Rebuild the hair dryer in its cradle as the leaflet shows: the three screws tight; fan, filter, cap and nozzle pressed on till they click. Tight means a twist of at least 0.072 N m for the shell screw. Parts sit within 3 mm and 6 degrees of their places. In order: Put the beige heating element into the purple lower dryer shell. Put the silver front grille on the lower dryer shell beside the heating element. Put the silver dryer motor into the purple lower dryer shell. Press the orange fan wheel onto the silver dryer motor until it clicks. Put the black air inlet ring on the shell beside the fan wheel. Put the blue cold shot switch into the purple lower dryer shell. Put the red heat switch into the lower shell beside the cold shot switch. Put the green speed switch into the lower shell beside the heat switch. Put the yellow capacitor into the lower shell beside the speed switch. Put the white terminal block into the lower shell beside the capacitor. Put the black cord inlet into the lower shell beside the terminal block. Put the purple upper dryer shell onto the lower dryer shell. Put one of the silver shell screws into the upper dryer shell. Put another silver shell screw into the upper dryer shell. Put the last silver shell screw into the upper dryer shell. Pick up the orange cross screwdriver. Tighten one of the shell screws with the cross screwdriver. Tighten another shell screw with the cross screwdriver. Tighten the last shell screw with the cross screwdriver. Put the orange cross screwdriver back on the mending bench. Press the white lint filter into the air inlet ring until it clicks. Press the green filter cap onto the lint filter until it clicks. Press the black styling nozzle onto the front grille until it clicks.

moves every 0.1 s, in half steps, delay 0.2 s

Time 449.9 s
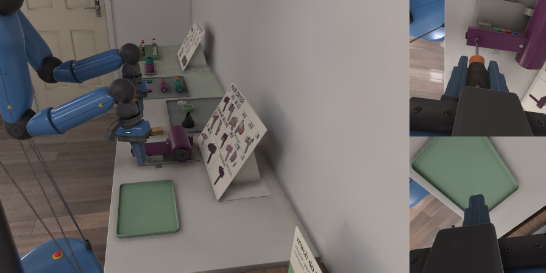C530 R454652488518598499592483465000e368620489 L439647556500600501600500493030e362607570

L500502500499616498500
L501502502500616500500
L502502499502616499500
L502502499502614499500
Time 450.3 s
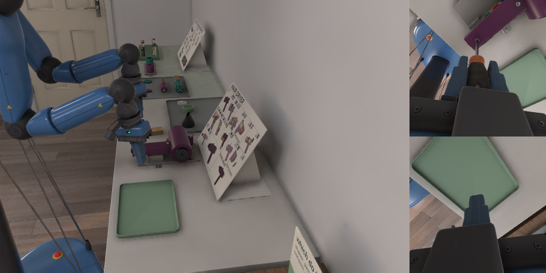C530 R454652488518598499592483465000e368620489 L439647555502600500558499418030e362608570

L500504500502616499500
L500504500501616497500
L500504500499616498500
L501504502500616500500
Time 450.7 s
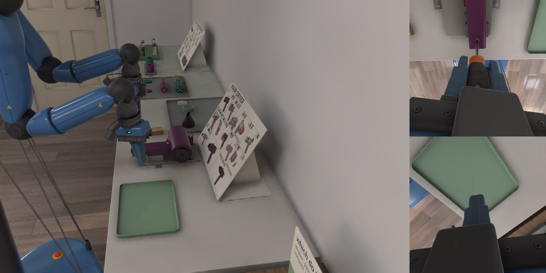C530 R454652488518598499592483465000e368620489 L439647555501600499474499403030e362608571

L500504500502614499500
L500504500501614497500
L500504500499616498500
L501504502499616498500
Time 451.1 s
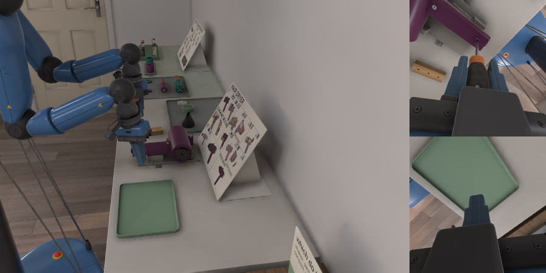C530 R454652488518598499592483465000e368620489 L438647555500600498409499458030e362607571

L500504500499616498500
L500504500499616498500
L500504500501616497500
L500504500499616498500
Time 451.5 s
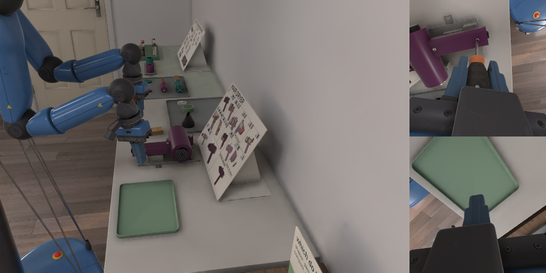C530 R454652488518598499592483465000e368620489 L438647555498600498410499544030e363607570

L500504500499616498500
L500504500499608498500
L500504500500566500500
L500504500500522500500
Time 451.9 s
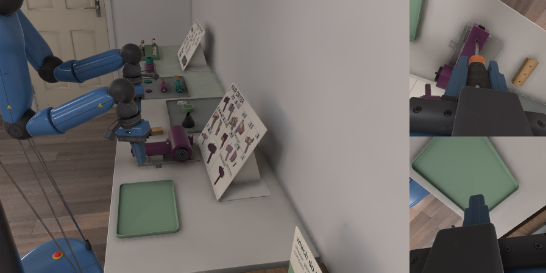C530 R454652488518598499592483465000e368620489 L438647555498600500475499597030e363607570

hold
hold
L500496500500494500500
L500490500500482500500
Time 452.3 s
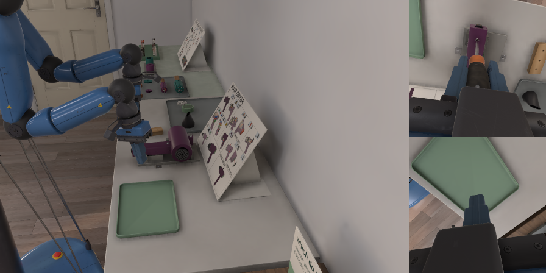C530 R454652488518598499592483465000e368620489 L438647555498600500485499599030e363607570

L500490500500442500500
L499494498500404500500
L499496498500388500500
L499498498501386502500
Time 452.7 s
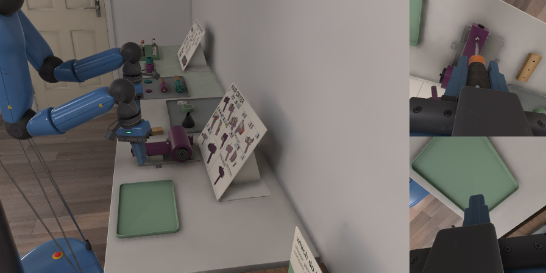C530 R454652488518598499592483465000e368620489 L438646555498600500446499584030e363607570

L500500500501384502500
L502500499500384500500
L502498499500384500500
L500498500500384500500
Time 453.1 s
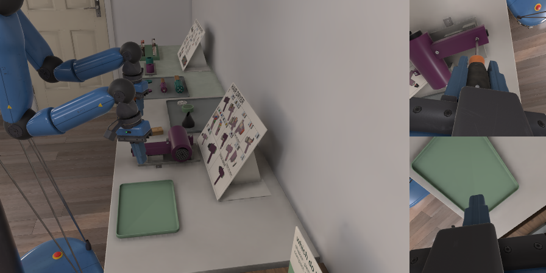C530 R454652488518598499592483465000e368620489 L439646555499600499401499512030e363607570

L500500500500384500500
L500500500498386501500
L500498500498386501500
L501498502501384502500
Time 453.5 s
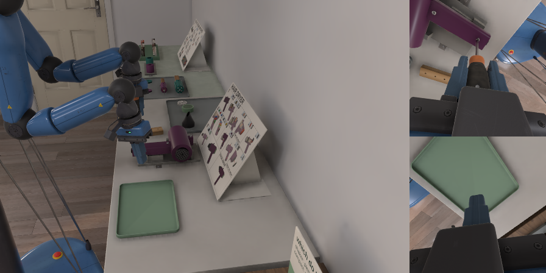C530 R454652488518598499592483465000e368620489 L439646555501600498428499431030e362607571

L501500502501384502500
L500500500500384500500
L498500501500384500500
L498498501500384500500
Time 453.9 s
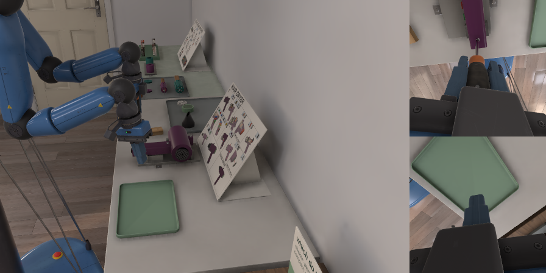C530 R454652488518598499592483465000e368620489 L439646555502600499507499400030e362608570

L500498500500384500500
L500498500498386501500
L500498500498386501500
L498500501500384500500
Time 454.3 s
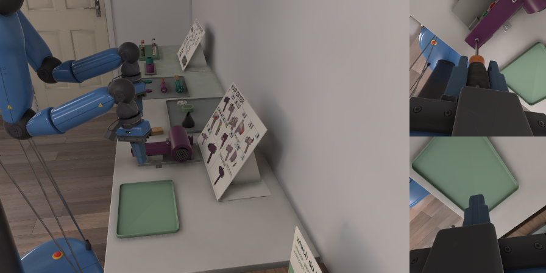C530 R454652488518598499592483465000e368620489 L439646555502600501582499442030e362608570

L498502501500384500500
L498504501500392500500
L498506501500432500500
L500510500500484500500
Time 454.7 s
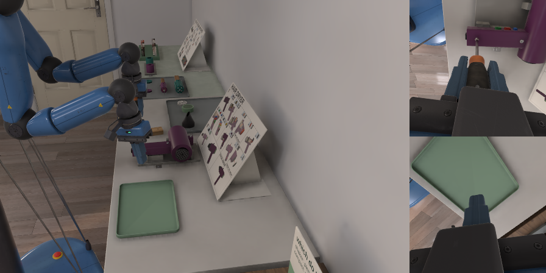C530 R454652488518598499592483465000e368620489 L439646556501600501597499524030e362607570

L500508500500546500500
L500504500502594499500
L500504500502614499500
L503504501500618500500
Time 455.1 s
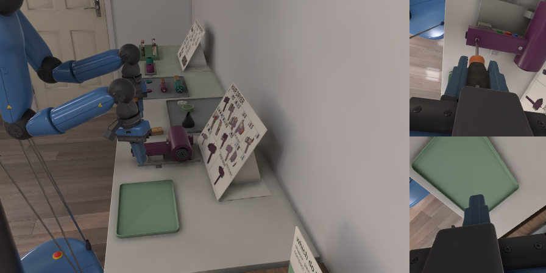C530 R454652488518598499592483465000e368620489 L439647555501600501600499498030e362608570

L503504501500620500500
L500504500499618498500
L500504500501618497500
L500504500501620497500
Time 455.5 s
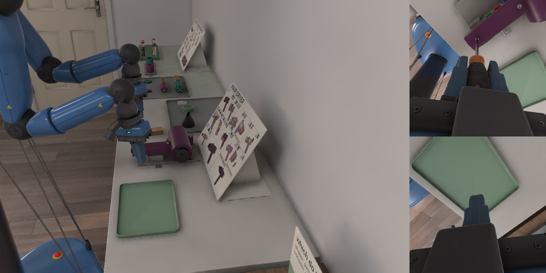C530 R454652488518598499592483465000e368620489 L439647555502600500562499422030e362608570

L502504499502620499500
L502504499500618500500
L500504500499618498500
L500504500499620498500
